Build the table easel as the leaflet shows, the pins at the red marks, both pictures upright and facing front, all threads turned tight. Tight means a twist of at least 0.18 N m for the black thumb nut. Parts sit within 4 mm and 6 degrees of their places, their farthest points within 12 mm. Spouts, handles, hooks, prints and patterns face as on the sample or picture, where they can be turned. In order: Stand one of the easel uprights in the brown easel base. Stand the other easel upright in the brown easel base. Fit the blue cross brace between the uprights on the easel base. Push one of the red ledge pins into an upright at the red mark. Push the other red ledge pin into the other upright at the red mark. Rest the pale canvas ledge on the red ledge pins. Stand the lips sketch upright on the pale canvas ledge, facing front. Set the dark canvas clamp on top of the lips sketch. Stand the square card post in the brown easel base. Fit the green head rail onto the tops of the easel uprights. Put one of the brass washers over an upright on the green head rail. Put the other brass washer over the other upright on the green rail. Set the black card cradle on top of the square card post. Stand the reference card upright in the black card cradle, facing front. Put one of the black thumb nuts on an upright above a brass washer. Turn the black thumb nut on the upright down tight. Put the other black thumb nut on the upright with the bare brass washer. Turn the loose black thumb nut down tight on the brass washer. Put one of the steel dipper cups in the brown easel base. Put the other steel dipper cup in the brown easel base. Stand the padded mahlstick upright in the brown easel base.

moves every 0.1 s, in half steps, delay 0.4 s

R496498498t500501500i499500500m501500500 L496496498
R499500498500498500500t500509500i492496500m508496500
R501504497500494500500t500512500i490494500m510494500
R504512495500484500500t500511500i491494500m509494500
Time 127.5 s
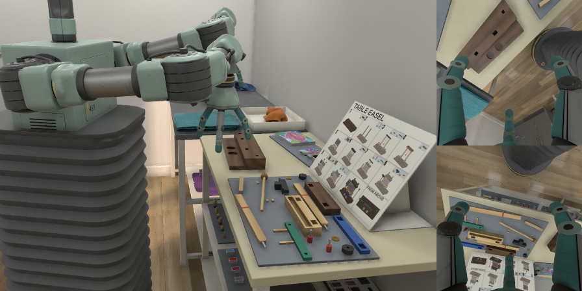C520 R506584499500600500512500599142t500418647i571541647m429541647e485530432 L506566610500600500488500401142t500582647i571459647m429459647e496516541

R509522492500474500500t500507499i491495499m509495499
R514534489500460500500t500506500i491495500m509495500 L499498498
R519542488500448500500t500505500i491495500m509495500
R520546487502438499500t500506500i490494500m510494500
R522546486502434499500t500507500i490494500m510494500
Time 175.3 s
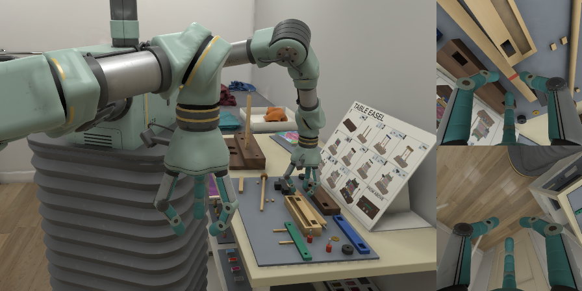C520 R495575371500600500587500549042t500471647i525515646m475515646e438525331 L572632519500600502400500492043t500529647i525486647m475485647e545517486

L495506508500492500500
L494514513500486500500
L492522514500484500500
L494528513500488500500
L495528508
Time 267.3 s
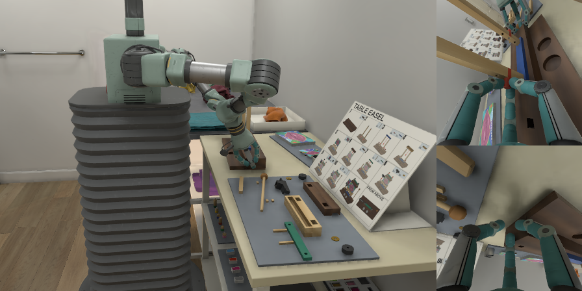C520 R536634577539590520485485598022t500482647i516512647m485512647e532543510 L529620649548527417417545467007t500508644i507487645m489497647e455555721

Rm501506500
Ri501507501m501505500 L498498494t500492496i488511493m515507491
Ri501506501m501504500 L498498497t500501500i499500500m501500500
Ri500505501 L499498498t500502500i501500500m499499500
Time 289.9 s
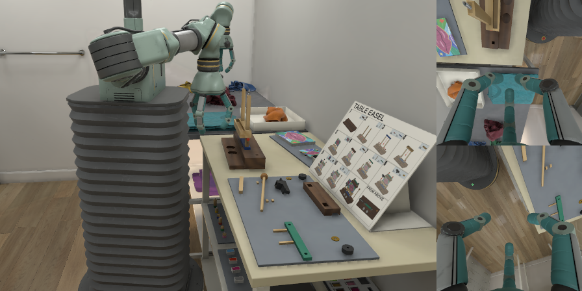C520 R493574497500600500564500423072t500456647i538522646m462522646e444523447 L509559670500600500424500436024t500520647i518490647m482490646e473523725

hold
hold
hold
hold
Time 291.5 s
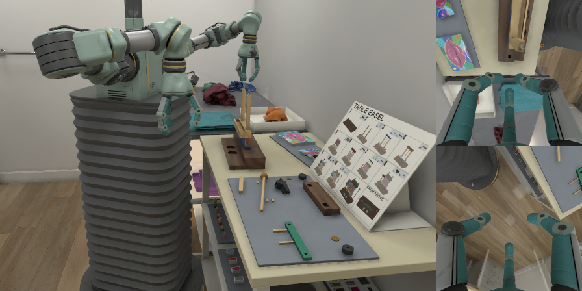C520 R474574492500600500549500413072t500456647i538522646m462522646e417523453 L536569661494600499426495432024t500520647i518490647m482490646e501527718

L631602523510424496500
L628604523509426492500
L622610524507432489500
L614612522508438486500
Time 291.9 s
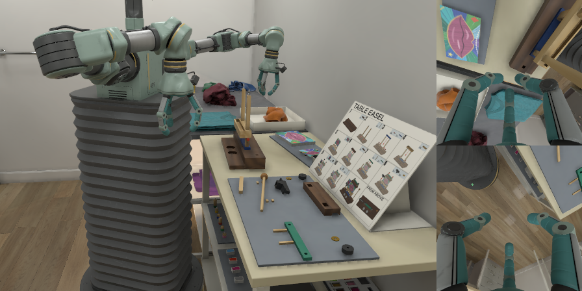C520 R474574492500600500549500413072t500456647i538522646m462522646e417523453 L558584664488599498462493408024t500520647i518490647m482490646e511532711

L597604522505448485500
L579592516505458485500
L555568512502470489500
L537546505502482492500
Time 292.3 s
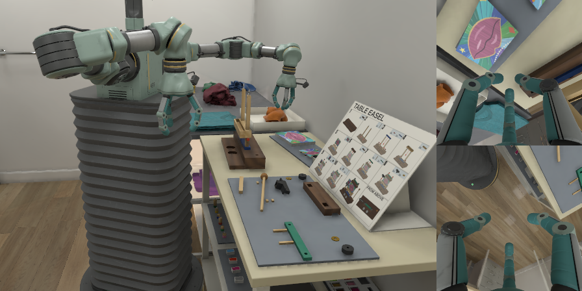C520 R474574492500600500549500413072t500456647i538522646m462522646e416523453 L580602668491600498502498400024t500520647i518490647m482490646e521540699

L518522503
hold
L500500500501498497500
hold
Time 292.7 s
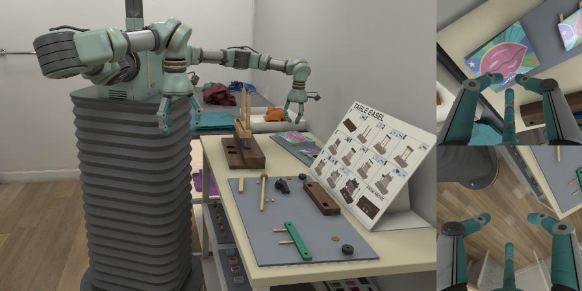C520 R474574492500600500549500413072t500456647i538522646m462522646e416523453 L594618671498600499528500404024t500520647i518490647m482490646e527550688

hold
L497496499
hold
hold
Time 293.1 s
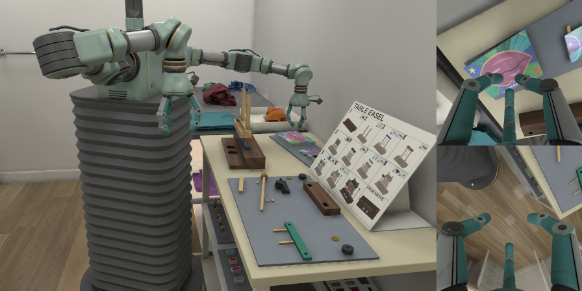C520 R474574492500600500549500413072t500456647i538522646m462522646e416523453 L597621671500600500531500405024t500520647i518490647m482490646e528552685

hold
L496494498
hold
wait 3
Lt500505501i504498501m496497501
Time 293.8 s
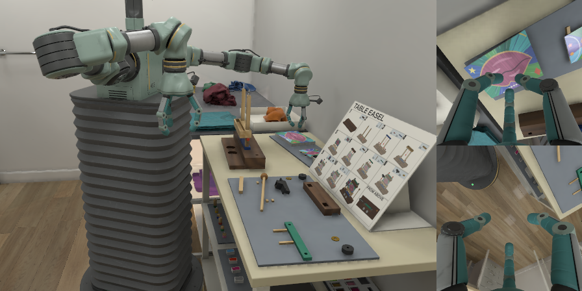C520 R474574492500600500549500413072t500456647i538522646m462522646e416523453 L597621671500600500532500405024t500520647i518490647m482490646e528552685

Lt500528505i523486505m477486505
Lt500558500i552470499m448470499
Lt500573484i566462484m435462485
Lt500557477i554469476m446468477
Lt500532480i531482480m469482480
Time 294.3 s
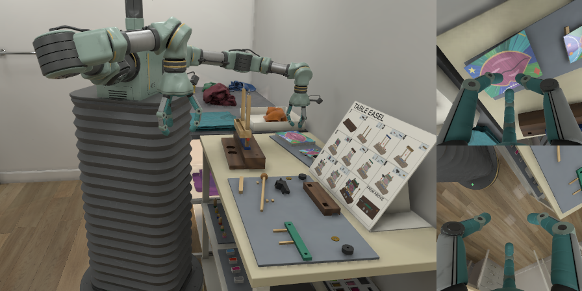C520 R474574492500600500549500413072t500456647i538522646m462522646e416523453 L597621671500600500532500405031t500524648i520489648m480489647e528552685

Lt500511492
Lt500509493
hold
Lt500502497
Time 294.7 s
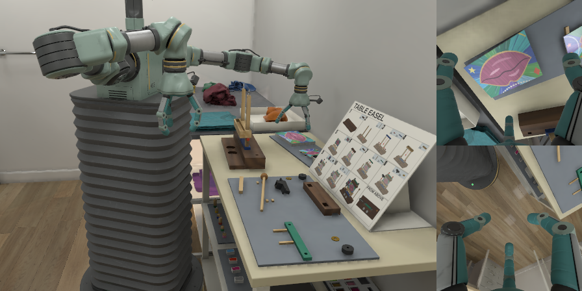C520 R474574492500600500549500413072t500456647i538522646m462522646e416523453 L597621671500600500532500405142t500600635i588450635m412449636e528552685

hold
Lt500492507i492505506m508505506
Lt500488510i489506509m511507509
Li489506508m511506509
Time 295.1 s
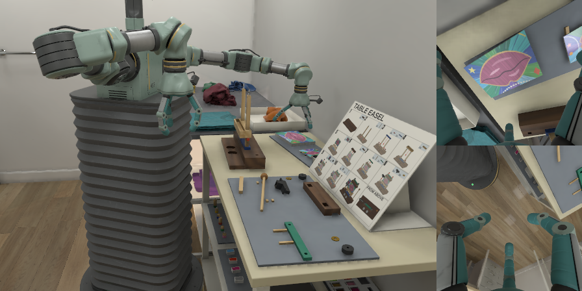C520 R474574492500600500549500413072t500456647i538522646m462522646e416523453 L597621671500600500532500405142t500609628i595445629m406446630e528552685

Lt500486509i491505506m509505506
Lt500487508i493504504m508504505
Lt500489507i494503504m507504504
Lt500499501m504502503
Lt500500501i497502502m503502502
